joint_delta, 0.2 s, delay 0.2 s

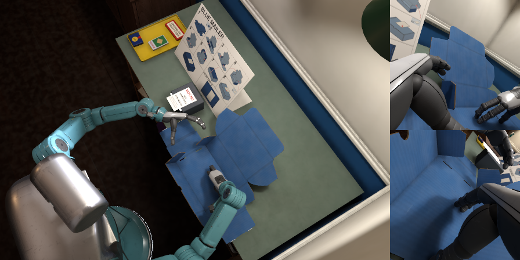R joints 63 14 -33 73 66 -86 -52, 591 -78 15, 3 2 -100, 10 99 3, 96, tips 15 -10 123, 21 103 125, 4 102 125. L joints 37 39 -23 100 93 -37 31, 581 131 109, 1 -96 -28, -100 1 -7, 96, tips 15 26 115, 21 -120 116, 4 -120 117. Torso joints 203. Base. Camera 339 -324 1407, 20 33 -92, 87 -49 1

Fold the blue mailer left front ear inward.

R493500498490497505493487t500506501i500501500m501493501 L536394459416474548546500t500500500i500500500m500500500
